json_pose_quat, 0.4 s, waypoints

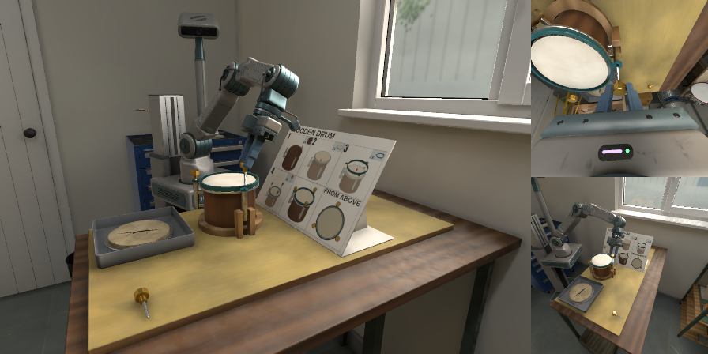R 620 -255 1080, -14 -45 -88, 94 -35 2, 24. Base. Camera 1157 -790 1252, -64 72 -27, 75 66 0
{"arm": {"position": [0.620, -0.255, 1.080], "rotation": [0.150, 0.797, 0.552, -0.194], "gripper": 0.024}, "base": [0.000, 0.000, 0.000]}

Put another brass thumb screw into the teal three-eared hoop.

{"arm": {"position": [0.620, -0.256, 1.070], "gripper": 0.012}}
